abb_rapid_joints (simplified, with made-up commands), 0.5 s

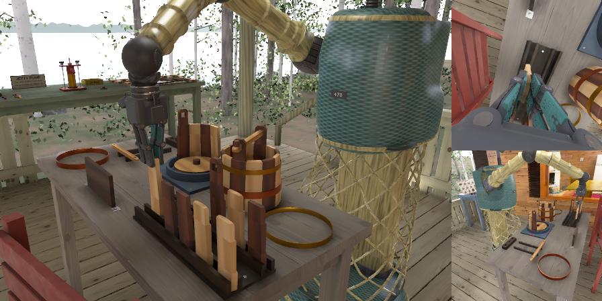R joints 120 5 31 66 -32 -64 121, 921 -42 979, -3 0 -100, -100 3 3, 11. Torso joints 623. Base. Camera 1326 687 1271, -63 -71 -32, -75 66 1
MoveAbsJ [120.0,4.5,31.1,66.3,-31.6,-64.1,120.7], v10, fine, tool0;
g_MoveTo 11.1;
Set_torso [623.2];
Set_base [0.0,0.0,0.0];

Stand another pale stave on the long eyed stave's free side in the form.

MoveAbsJ [123.4,10.3,33.0,75.0,-37.1,-62.8,106.7], v150, fine, tool0;
g_MoveTo 0.3;
